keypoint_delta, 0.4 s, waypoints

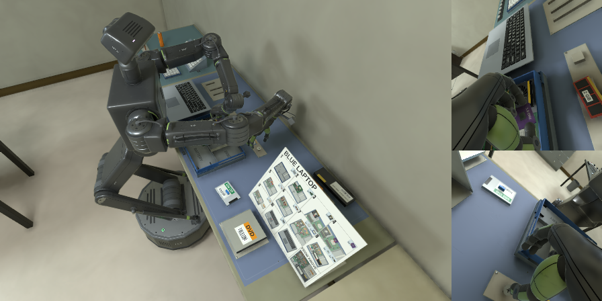R 131 841 741, 0 100 0, -90 0 -44, 56, tips 15 11 124, 24 82 126, 6 83 125, -10 40 66, -22 39 60. L -39 877 923, -1 100 -1, 70 0 -72, 18, tips 17 -23 107, 17 -69 108, 6 -44 66, -10 -42 59, -22 -41 54. Base. Camera 1737, -2 77 64, 100 2 0

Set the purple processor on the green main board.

R500500500504500501496500497t500500500i500501500m500500500r500500499l500500500 L494509460484499505515499491t500498499i501505498m500500500r500500500l500500500 B500500500
